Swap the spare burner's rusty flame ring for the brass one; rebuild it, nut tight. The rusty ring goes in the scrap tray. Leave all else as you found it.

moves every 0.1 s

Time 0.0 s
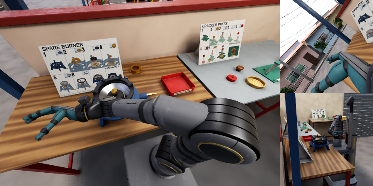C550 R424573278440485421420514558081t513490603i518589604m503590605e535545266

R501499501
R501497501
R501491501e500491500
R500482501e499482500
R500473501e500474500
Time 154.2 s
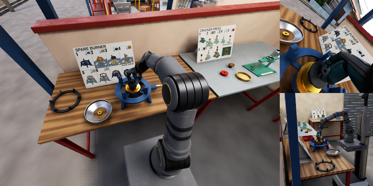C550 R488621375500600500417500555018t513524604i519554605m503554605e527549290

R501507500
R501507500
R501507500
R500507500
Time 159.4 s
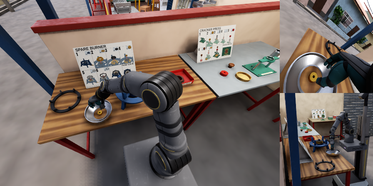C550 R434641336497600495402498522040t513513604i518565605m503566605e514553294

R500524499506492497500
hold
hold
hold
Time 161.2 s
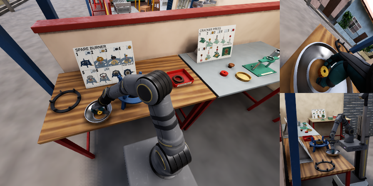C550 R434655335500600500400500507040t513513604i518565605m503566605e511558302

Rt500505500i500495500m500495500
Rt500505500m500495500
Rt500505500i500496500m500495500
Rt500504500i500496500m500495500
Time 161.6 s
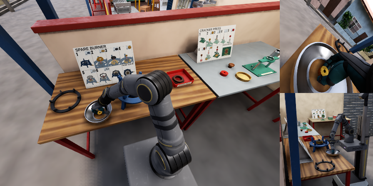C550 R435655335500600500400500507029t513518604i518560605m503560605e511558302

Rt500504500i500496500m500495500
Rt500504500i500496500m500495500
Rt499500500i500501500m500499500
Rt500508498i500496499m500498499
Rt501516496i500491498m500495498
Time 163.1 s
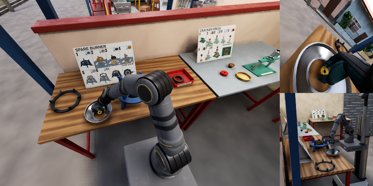C550 R435653335500600500400500507023t513521605i517556605m504557606e511558302

R501456501500496500500
R501442501500492500500
R505431503500488500500t501517495i500491497
R511427508500486500500t502519494i500489496m500493497
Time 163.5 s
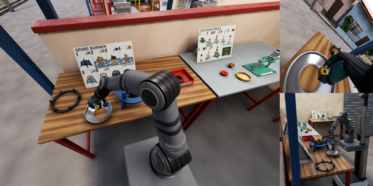C550 R435636336500600500400500499023t513521604i518556605m504557606e513553295

R522430516500484500500t502520493i500488496m500492497
R533436524500482499500
R545450533500482499500
R554463539499482500500
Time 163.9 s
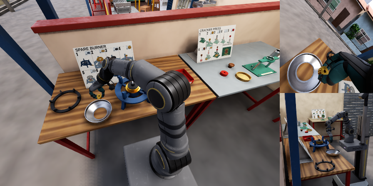C550 R445617343500600501402500481022t513522604i518556605m503557605e518551292

R561478544499483500500
R564488547499484500500
R565495548500485500500
R565498548500486500500
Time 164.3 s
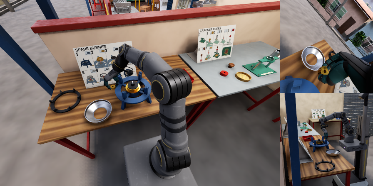C550 R464613357500600500407500464022t513522604i518556605m503557605e521553299

R564499547500487500500
R562500545500487500500
R556502540500488499500
R547504533500489499500
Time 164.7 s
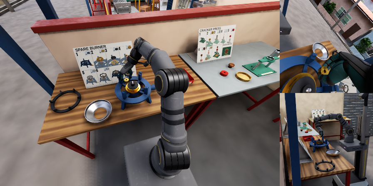C550 R482613370500600500412500452022t513522604i518556605m503557605e525560310

R533509523500492499500
R520512514500494500500
R510511507
R504507503500498500500
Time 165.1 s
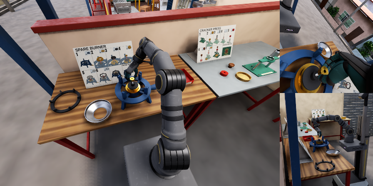C550 R489617375500600500416500446022t513522604i518556605m503557605e527566316

R502503501
hold
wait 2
R501501500
R501504500
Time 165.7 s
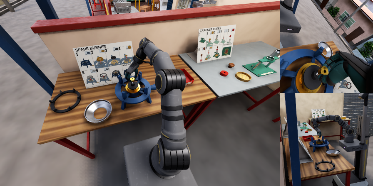C550 R489617375500600500416500446022t513522604i518556605m503557605e527566316

R501506500
R501507500
R500507500
R500508500
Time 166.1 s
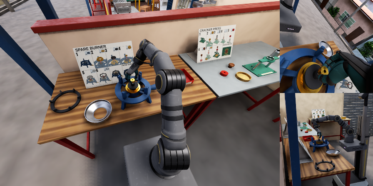C550 R489619375500600500416500446022t513522604i518556605m503557605e527566316

R500508500
R501507500
R501504500
hold
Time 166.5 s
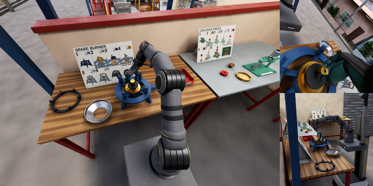C550 R489622375500600500416500446022t513522604i518556605m503557605e527566316

hold
R500500501500506500500
R500499502500514500500
R500499502500533500500
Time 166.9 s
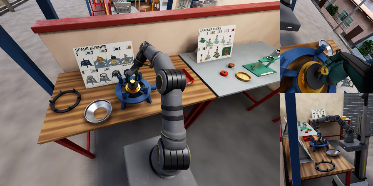C550 R489622375500600500413500450022t513522604i518556605m503557605e527565316

R500499502500551500500
R500499501500566500500
R500499501500573500500
R501500501500576500500
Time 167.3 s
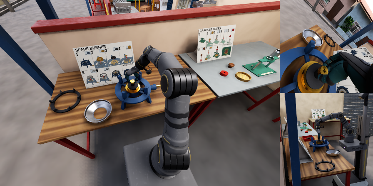C550 R488622375501600500400501508022t514521604i519556605m503556605e528555303

R501500501501575500500
R501500501501570500500
R502500501501563500500
R502500501501558501500e489493471
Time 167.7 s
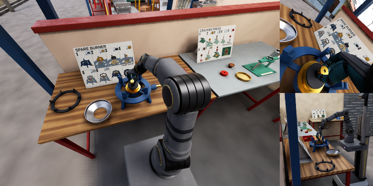C550 R489622375501600499433502575022t514522604i519556605m503556605e526548287

R501500501501554501500
R501500501501552501500e484499486
R501500501501553500500
R501499501501558500500
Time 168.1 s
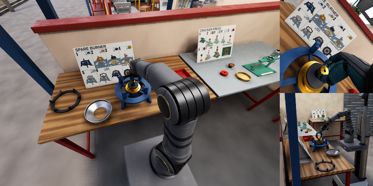C550 R489622375499600498484502599022t513522604i519557605m503556605e522547282

R501499502502565499500e464508506
R502499502502571498500t502518495i498487496m501491497
R502499502502575498500
R502499501501576498500
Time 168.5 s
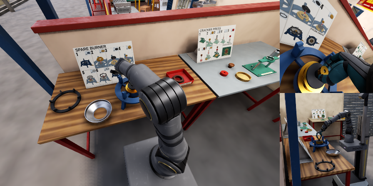C550 R489622376498600499552502585022t513521604i518556605m503555605e511550285

R501499500501577498500
R501499500500576498500t502521494i499489497m501494498
R500500499500571499500
R500500499499551499500
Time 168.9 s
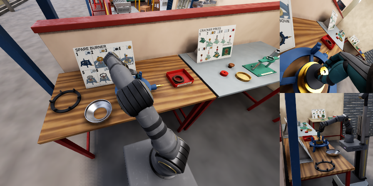C550 R489622376499600501598500521023t513520604i517555605m504555605e496562296

hold
hold
hold
hold
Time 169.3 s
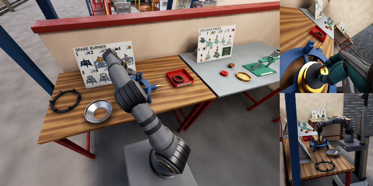C550 R489622375500600500600500497022t513521604i517556605m504556605e493568302

R500500500500501500500
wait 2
Rt502514496i500492498m500494498
Rt500504499i500497499m500498499
Rt500499500i500501500m500501500
Rt500498500i499501500m500501500
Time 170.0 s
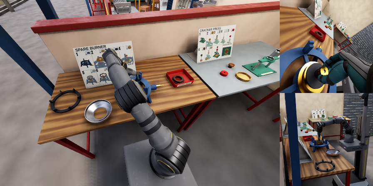C550 R489622375500600500600500496026t513519604i518558605m503558606e493568302

Rt500498500i499502500m500502500
R501500500t500498500i500502500m500502500
Rt500494500i500506500m500507500
Rt500495500i500506500
Rt500497500i500504500m500504500
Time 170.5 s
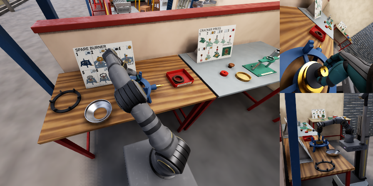C550 R489622375500600500600500496037t513515604i518564605m503564606e493568302

Ri500501500
R501499500500495500500
R501499501500476500500
R501499501500455500500
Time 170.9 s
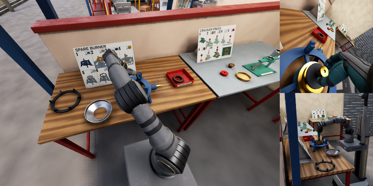C550 R489622376500600500600500507038t513514604i518564605m503564606e494567300

R501499500500438500500
R501500499500430500500
R500500499500426500500
R499501499500426500500
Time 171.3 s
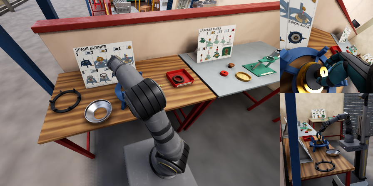C550 R489622376500600500570500572038t513514604i518564605m503564606e503554289

R499500499500427500500
R499500498500429500500
R500499499501434501500
R501498500501440501500
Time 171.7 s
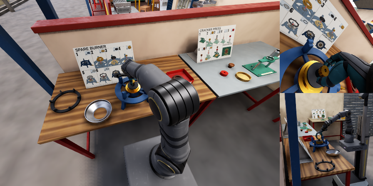C550 R488623375500600498502502600038t513514604i518564605m503564606e518548282

R502498502502445501500e524497502
R502498503502448501500
R502497503502449501500e517502514
R501497503501447501500
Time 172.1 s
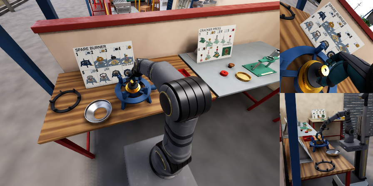C550 R489623375502600499449502586038t513514604i518564605m503564606e524547284

R500497503501441502500
R499497502500434503500
R499497502500428503500
R499498502499426503500
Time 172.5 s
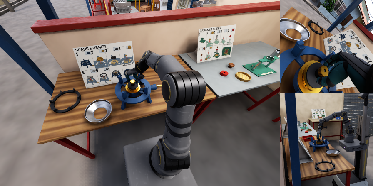C550 R489622375502600500406502534038t513514604i518564605m503564606e527550294

R500499502499425503500
R501499501499425502500
R502500500499426502500
R503500500499433501500
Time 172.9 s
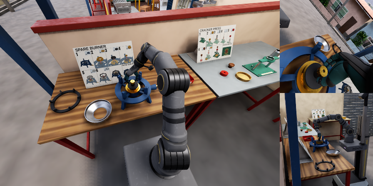C550 R488622375500600501410501456038t513514604i518564605m503564606e527562312

R503500500498453501500
hold
R501500500499489500500
R501500500
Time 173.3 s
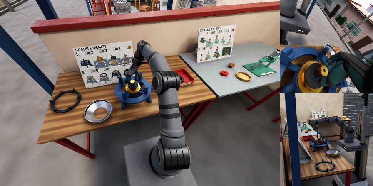C550 R489622375500600500429500430038t513514604i518564605m503564606e525571321

hold
hold
Rt500504500i500496500m500495500
Rt500505500i500495500m500494500
Rt500505500i500495500m500494500
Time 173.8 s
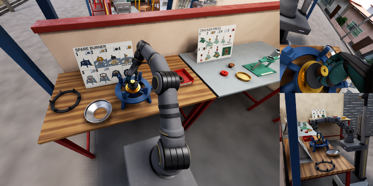C550 R489622375500600500429500430032t513517604i518561605m503561606e525571321

Rt500504500i500495500m500494500
Rt500504500i500497500m500494500
Rt500504500i500500499m500499499
Rt500501500i500497500m500498499
Rt500509498i500492498m500495498
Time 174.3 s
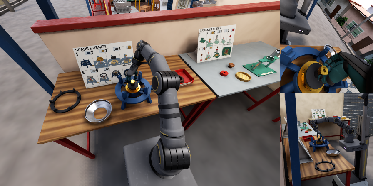C550 R489622375500600500429500430025t513520605i518559606m503557606e525571321

Rt501516495i500487497m501492497
Rt502519494i499485496m501491497
R501499500500506500500i499486496
R501499500500526500500t502519494i499485496m500491497
R501499500500547500500
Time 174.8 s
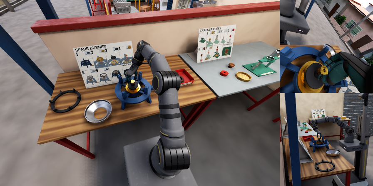C550 R489622375500600500424500435022t513522604i518557605m504556605e525570319

R501499500500563500500
R501499500500571500500
R501500500500574500500
R501500500500575500500
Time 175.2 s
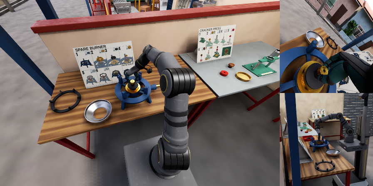C550 R488622375501600500400501509022t513521604i518556605m503554605e528553300

R502500500500574500500
R502500500501572501500
R502500500501566500500
R502500500501559500500
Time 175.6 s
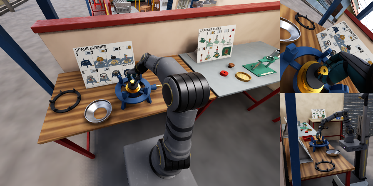C550 R489622375501600499428501569022t513521604i518557605m503555605e527548289

R501500500501554500500
R500500500501552501500e487497483
R500500500501551501500
R500500500501554500500e477502495
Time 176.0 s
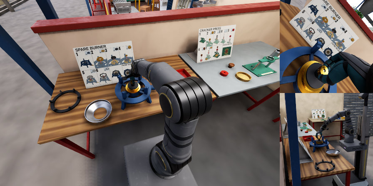C550 R489622375499600498477501597022t513522604i518557606m503555605e523547282

R500500501501560499500
R500499501501567498500
R500499501502572497500
R500499501502574497500
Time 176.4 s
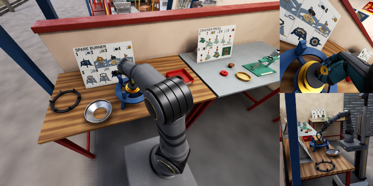C550 R489622375498600499551502586022t513521604i518557605m503555605e510551286

R500499501501575497500
R500499501500575498500i499487496m501493498
R500499501500575498500
R500500500499564498500
